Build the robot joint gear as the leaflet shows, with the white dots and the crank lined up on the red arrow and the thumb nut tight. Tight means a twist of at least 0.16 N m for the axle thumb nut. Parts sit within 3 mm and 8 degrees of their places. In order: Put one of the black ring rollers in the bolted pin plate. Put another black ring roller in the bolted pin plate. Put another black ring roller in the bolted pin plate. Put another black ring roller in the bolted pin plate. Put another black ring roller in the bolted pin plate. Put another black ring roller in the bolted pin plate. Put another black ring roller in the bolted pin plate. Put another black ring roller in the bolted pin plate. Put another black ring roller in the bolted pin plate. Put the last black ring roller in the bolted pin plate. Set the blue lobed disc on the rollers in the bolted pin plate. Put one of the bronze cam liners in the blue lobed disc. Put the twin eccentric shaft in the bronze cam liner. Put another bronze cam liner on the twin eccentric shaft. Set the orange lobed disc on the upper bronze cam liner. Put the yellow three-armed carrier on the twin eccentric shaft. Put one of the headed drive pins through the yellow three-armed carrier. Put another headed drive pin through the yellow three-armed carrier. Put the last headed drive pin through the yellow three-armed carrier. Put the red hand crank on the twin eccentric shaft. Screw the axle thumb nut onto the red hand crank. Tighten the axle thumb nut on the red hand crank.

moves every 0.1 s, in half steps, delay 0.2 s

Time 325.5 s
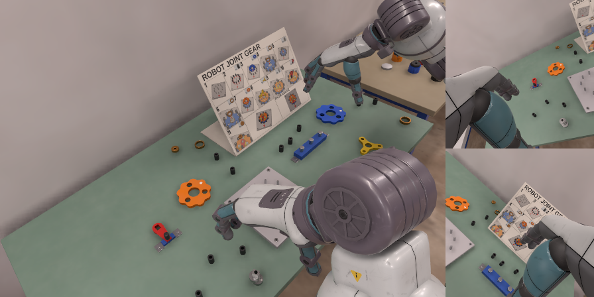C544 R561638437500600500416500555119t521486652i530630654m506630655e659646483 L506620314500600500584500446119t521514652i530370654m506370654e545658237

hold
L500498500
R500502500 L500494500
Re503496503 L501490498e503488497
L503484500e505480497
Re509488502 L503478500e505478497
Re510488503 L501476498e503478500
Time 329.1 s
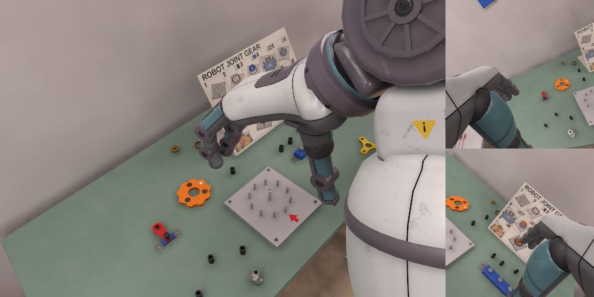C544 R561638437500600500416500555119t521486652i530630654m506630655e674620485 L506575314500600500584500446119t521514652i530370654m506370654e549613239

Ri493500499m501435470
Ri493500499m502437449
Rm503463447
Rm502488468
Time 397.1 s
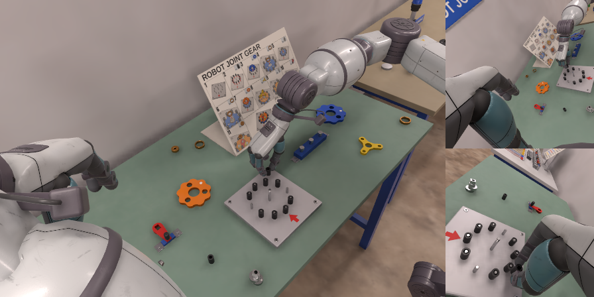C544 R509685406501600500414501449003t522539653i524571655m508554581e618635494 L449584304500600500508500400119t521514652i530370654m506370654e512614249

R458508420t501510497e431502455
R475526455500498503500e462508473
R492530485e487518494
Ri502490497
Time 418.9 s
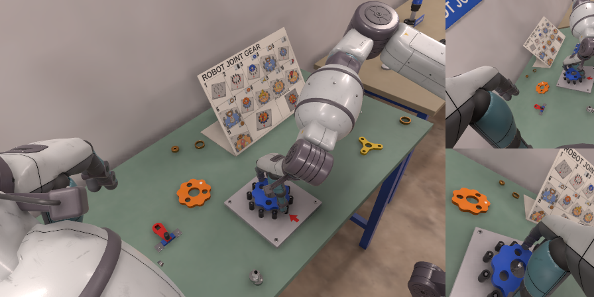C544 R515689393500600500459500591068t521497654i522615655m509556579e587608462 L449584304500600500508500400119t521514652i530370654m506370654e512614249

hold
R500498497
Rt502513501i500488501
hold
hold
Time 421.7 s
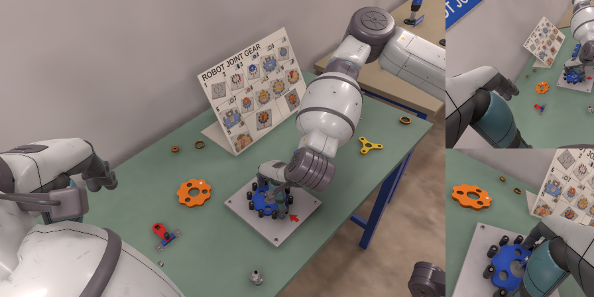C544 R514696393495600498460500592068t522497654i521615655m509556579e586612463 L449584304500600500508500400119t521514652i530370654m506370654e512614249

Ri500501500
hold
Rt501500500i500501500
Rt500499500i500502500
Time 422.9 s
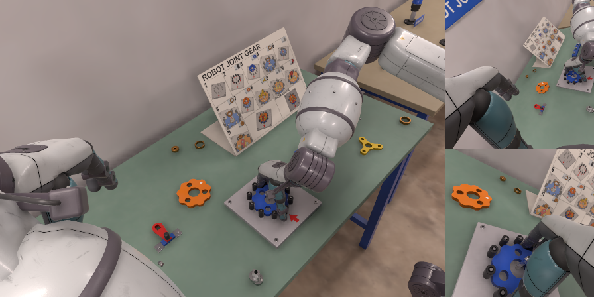C544 R514696393495600497460501592079t522489653i522624655m509554590e586612464 L449584304500600500508500400119t521514652i530370654m506370654e512614249

Ri500504499
R502482501t500505500i500498500
R504452501t500508500i500493500
R521440512500488500500t499510500i499489500e536464522
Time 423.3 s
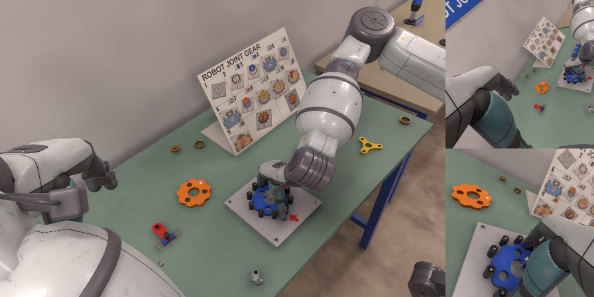C544 R515696393495600497460501592078t522491653i522625654m509554593e587612464 L449584304500600500508500400119t521514652i530370654m506370654e512614249

R545454527500468500500t499510500i499489500e567468554
R568476544500450500500t500510500i499490500e598480582
R589496556501438498500t500511500i499500500e624500601
R593504560501432498500t501510496e645504604
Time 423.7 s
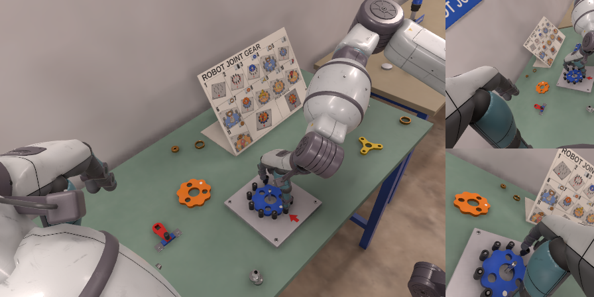C544 R520686396496600497447500585060t521503653i522613655m509554593e599606474 L449585303500600500508500400119t521514652i530370654m506370654e512614249

R592508559500434497500t501510489e659508597
R590508555500436497500t502510485e667518588
R588508553498436499500t502507486e676536580
R587508555498434499500t501505490e682548567
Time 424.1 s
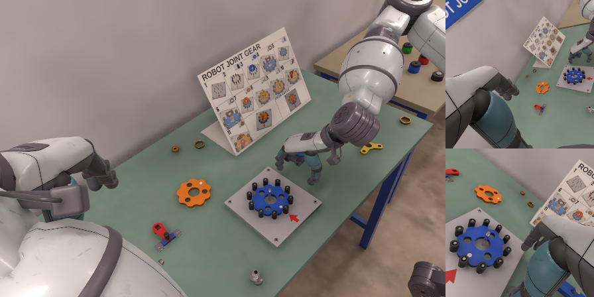C544 R539687409498600498414499551047t523517647i522615655m509554593e631607494 L449584304500600500508500400119t521514652i530370654m506370654e512614249

R589508556498436499500t501506494i500498500e685552551
R587508555498438499500t500508497i500493501m500500498e679550533
R581506553498440499500t500502499i500497500m500500501
R577506549500442497500i500496500m500500501
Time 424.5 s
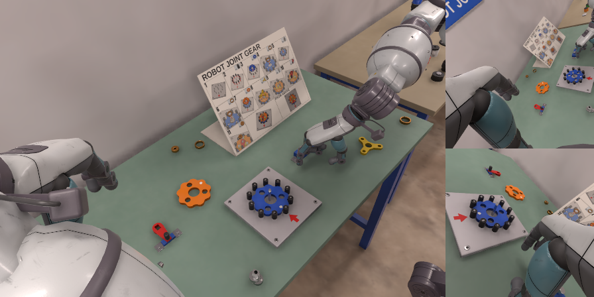C544 R558688421499600498400500507038t524525634i522614655m509554593e668617505 L449584304500600500508500400119t521514652i530370654m506370654e512614249

R575506547500444497500i500494499m500500501
R586508556498452499500i500491495
R604510566498462499500i501490489
R617510575498474499500i502491485
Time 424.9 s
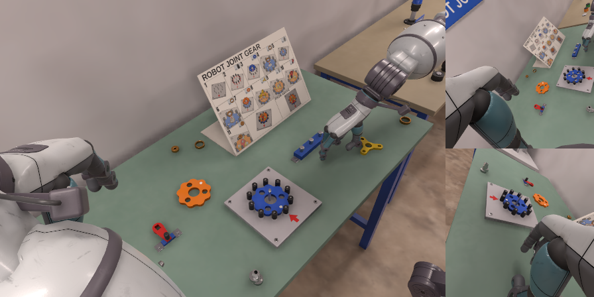C544 R574689431501600500406500466033t524526633i522606654m509554593e697628505 L449584304500600500508500400119t521514652i530370654m506370654e512614249

R622508576498484499500i503491486
R622510576498490496500t500499501i500499502m500500499
R620510575500490494500t499496502i499502502m500501500
R619510576501490496500t500499500i501498496m500501500
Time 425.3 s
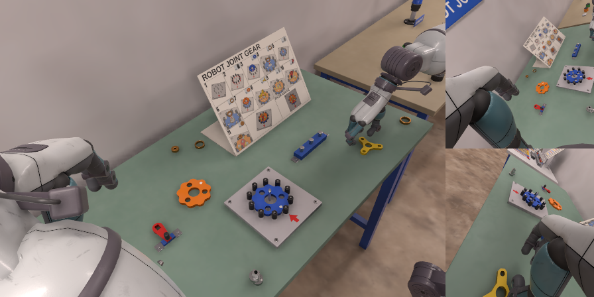C544 R598691447499600499413499450027t524526633i524592638m509554593e732644493 L449584304500600500508500400119t521514652i530370654m506370654e512614249

R620510578500490497500t500499502i501498497m499500500
R620510578500490497500t501504500i501495498m500499497e593548414
R617510575500490497500t500501499i500500498m500499500e579546418
R593524560500492497500t500499500i500502500e557530435
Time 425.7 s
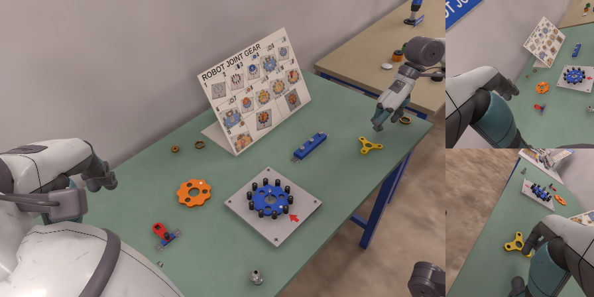C544 R623693463500600499417499444029t524524635i524592639m508555593e757656474 L449585304500600500508500400119t521514652i530370654m506370654e512614249

R563538540t500501500i500500499m500500499e533516457
R532532521500498494500t500505499i500495499m500500496e517510480
Rt501507498i501493498e503504497
R500502503t500499499i500503499m500500503
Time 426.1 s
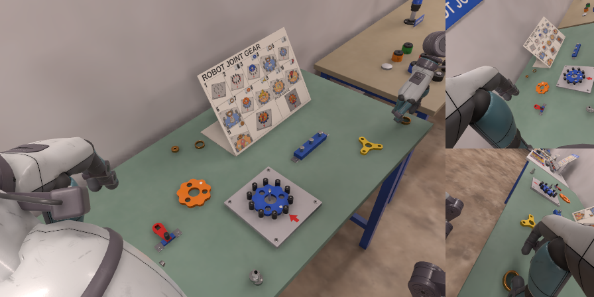C544 R641698474500600499420499441027t524526635i524592638m508554591e766662464 L449584304500600500508500400119t521514652i530370654m506370654e512614249

Ri500503499
hold
R502506507502500501500
R504512514503500503500
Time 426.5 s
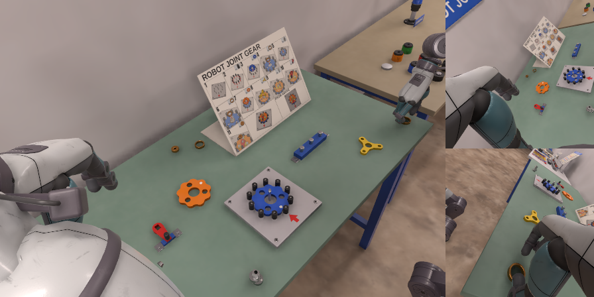C544 R641699474501600499420501440025t524527633i525591636m508554593e765661464 L449585304500600500508500400119t521514652i530370654m506370654e512614249

R503520513
R500524506
R500518500
hold
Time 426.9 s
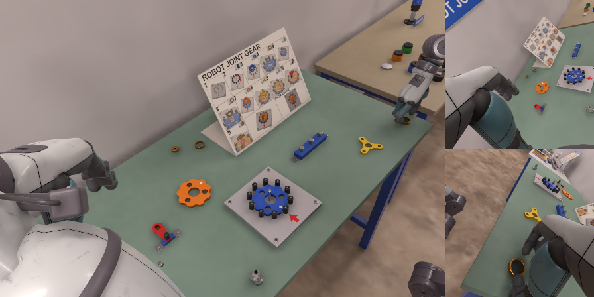C544 R642702477500600500420500440026t524526634i525591635m508554593e766661463 L449584304500600500508500400119t521514652i530370654m506370654e512614249

hold
hold
Rt500503500i500497500
Rt500507500i501493500
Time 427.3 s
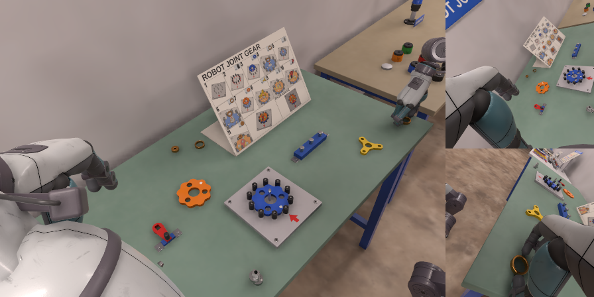C544 R642703477500600501420500440026t524526634i525591635m508554593e766661463 L449584304500600500508500400119t521514652i530370654m506370654e512614249

Rt500510500i501491500
Rt500510500i501490500
Rt500503500i500498500
Rt500497499i500498499m500500499
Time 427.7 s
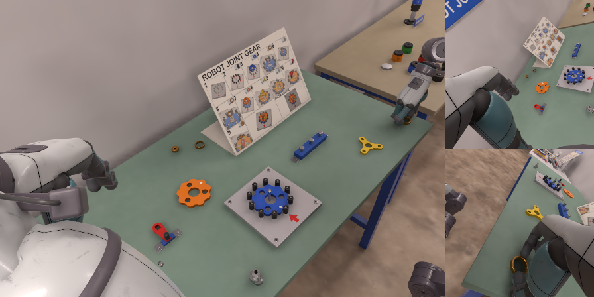C544 R642703477500600501420500440015t524533634i525583636m508554593e766661463 L449584304500600500508500400119t521514652i530370654m506370654e512614249

Rt501498498i501497498m500500497
Rm500499496
R494494498t501503499i501496499m500500496
R481472489500498500500m500500496
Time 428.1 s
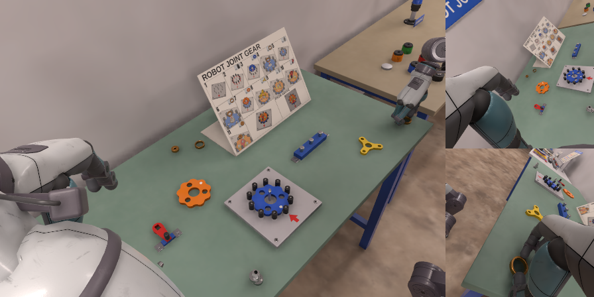C544 R642703477500600501420501440017t524531633i526582635m508554590e766661463 L449585304500600500508500400119t521514652i530370654m506370654e512614249

R458458472t500504499m500500497
R423464451t499504499i500495499m500500497e449474561
R395478435500498500500t500505498m500500497e422464583
R385484429500496500500i501493497m500500497e404456592
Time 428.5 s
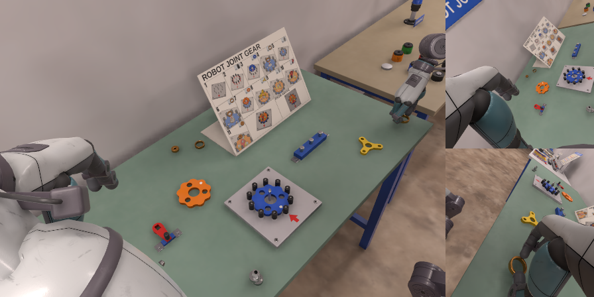C544 R633697471500600501420501440014t525533633i526581636m508554586e760657471 L450584304500600500508500400119t521514652i530370654m506370654e512614249

R383482428t500506498i501492497m500500497
R386482428m500500497
R384482426500498503500
R384484426m500501497e361444569
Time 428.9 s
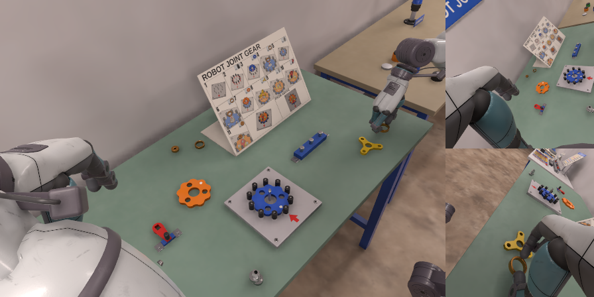C544 R608693456502600501421502438014t524533634i526581636m508554582e737647490 L449584304500600500508500400119t521514652i530370654m506370654e512614249

R384484426500496503500e352438558
R383482428e349436549
R383482428e347440536
R383482428497498503500e343448522
